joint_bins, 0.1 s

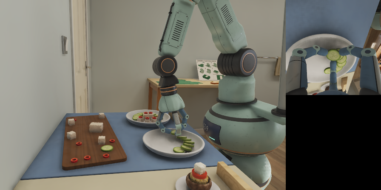R joints -16 24 132 14 28 -143, 278 123 27, -20 9 -98, -80 55 22, 32, tips 0 -24 132, 22 12 132, -21 12 132. Torso joints 291. Base. Camera 525 780 309, -17 -96 -20, -98 17 3

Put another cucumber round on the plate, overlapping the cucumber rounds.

128 129 128 129 127 127 31 128 128 128 128 128 128 128 128 128 128 128 128 128
